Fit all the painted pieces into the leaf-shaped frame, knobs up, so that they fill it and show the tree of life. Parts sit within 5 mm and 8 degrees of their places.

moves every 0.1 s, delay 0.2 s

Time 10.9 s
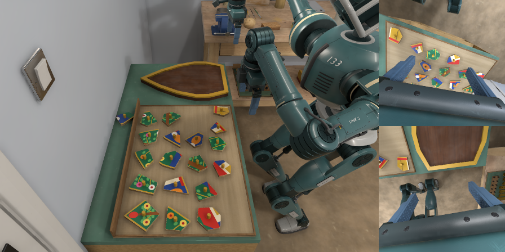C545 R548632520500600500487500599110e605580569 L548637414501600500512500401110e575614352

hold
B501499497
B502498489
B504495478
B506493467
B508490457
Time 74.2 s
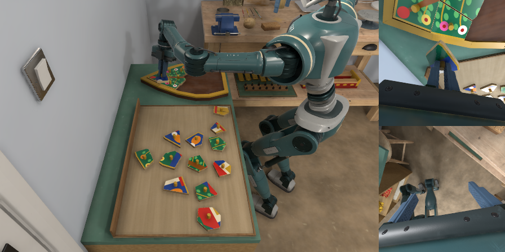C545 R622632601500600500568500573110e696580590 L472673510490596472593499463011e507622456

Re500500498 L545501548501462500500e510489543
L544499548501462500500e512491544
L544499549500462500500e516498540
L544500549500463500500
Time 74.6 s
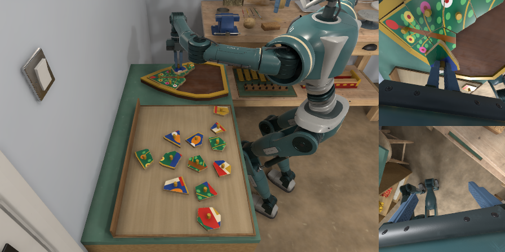C545 R622632601500600500568500573110e696580589 L491673530505596471599499516011e511619475

L545502549501466500500
L543507547501471500500
L536521539500481500500
L526533529500490500500
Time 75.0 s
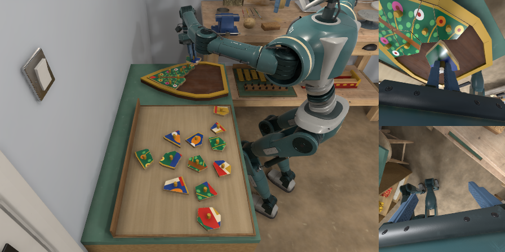C545 R622632601500600500568500573110e696580589 L509674551518596477580500560011e518621491

L514533516
L505523506
L500511501
L500504500
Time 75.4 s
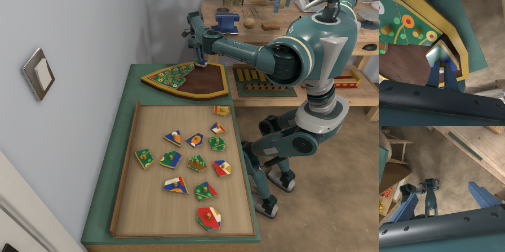C545 R622632601500600500568500573110e696580589 L517687559520595478574500567011e524628498

hold
hold
L500500500500499500500
L500501501
L500503501500499500500
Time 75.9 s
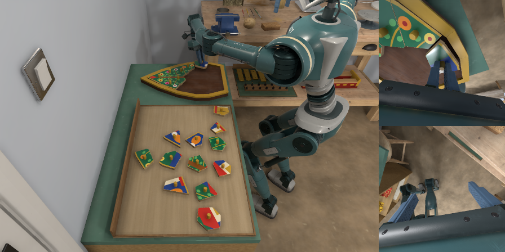C545 R622632601500600500568500573110e696580589 L517687559520596478574500567011e524628498

L500504501
L500506500
L500507500
L499506501
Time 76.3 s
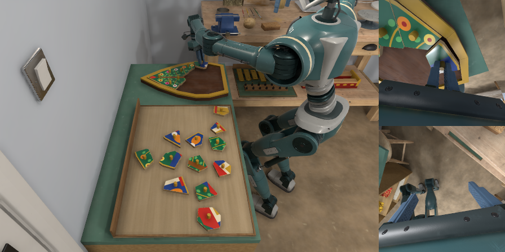C545 R622632602500600500568500573110e696580589 L517689559520596479573500568011e524629499

L498505502
L498503502
L499502502
L499501501
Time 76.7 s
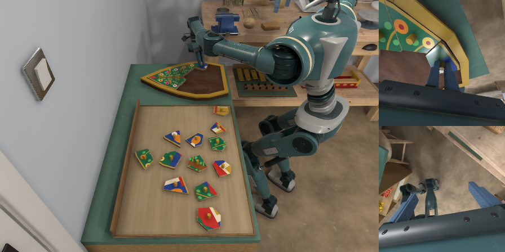C545 R622632602500600500568500573110e696580589 L516691560521595478573500568011e525630500

hold
hold
L500500500500500500517
hold
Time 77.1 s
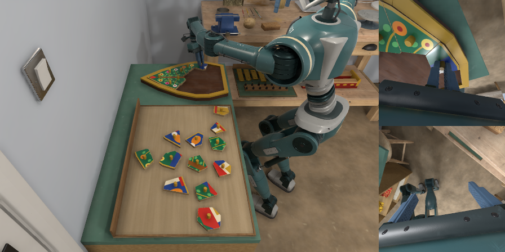C545 R622632601500600500568500573110e696580589 L516691560521595478573500568011e526630500

hold
hold
L500499500
L500492499
